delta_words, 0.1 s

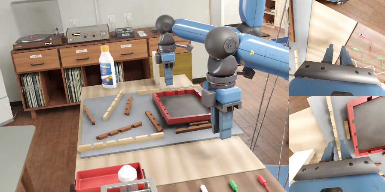R 60 445 1270, 0 100 1, 5 1 -100, 25. L 159 404 747, 0 100 0, 34 0 -94, 25. Base. Camera 499, -3 37 93, 100 8 0

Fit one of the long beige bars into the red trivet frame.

R right 1 down 3 near 1 L down 3 tipaway 0 B500500500
